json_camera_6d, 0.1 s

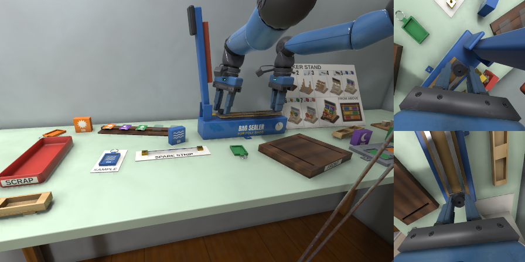R 322 -98 805, -3 93 36, -15 -36 92, 27. L 95 -83 748, -17 93 32, -70 -35 63, 38. Base. Camera 299, 3 -93 -37
{"right": {"position": [0.322, -0.098, 0.805], "rotation": [-0.988, 0.032, -0.152, -0.153, -0.363, 0.919], "gripper": 0.027}, "left": {"position": [0.095, -0.083, 0.748], "rotation": [-0.695, 0.117, -0.709, -0.698, -0.345, 0.627], "gripper": 0.038}, "base": [0.000, 0.000, 0.000]}

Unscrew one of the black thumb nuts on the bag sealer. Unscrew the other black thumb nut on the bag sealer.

{"right": {"position": [0.322, -0.099, 0.805], "rotation": [-0.984, 0.042, -0.176, -0.179, -0.361, 0.915], "gripper": 0.018}, "left": {"position": [0.094, -0.084, 0.747], "rotation": [-0.677, 0.130, -0.725, -0.716, -0.344, 0.607], "gripper": 0.018}, "base": [0.000, 0.000, 0.000]}
